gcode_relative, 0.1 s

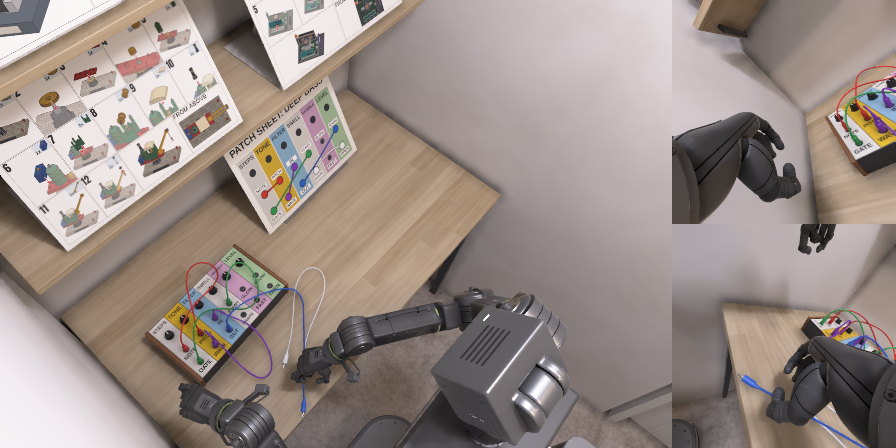R 360 32 882, -19 21 -96, 74 67 0, 13, tips 15 21 90, 14 57 92, 6 36 63, -9 34 55, -18 33 50. L 495 244 1007, 33 9 -94, -91 -25 -34, 12, tips 14 -22 90, 14 -57 92, 5 -37 62, -8 -34 55, -18 -33 50. Base. Camera 154 285 2187, 30 -41 -86, -75 -66 6

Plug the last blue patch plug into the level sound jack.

T1 G91 G1 X1.4 Y1.6 Z-8.4 A0.7 B0.7 C0.0 S12.6
